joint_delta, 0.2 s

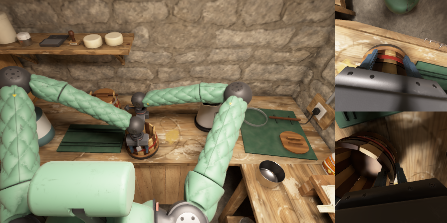R joints 113 33 -115 114 -76 72 -13, 678 -61 1002, -2 1 -100, 100 -5 -2, 24. L joints 122 18 -119 129 106 -58 95, 506 -52 992, -1 0 -100, 5 100 0, 71. Torso joints 643. Base. Camera -91 -176 1873, 71 -4 -70, -5 -100 0

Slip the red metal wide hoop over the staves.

R489499498500505499498498 L493497494496488504503499 B500500500
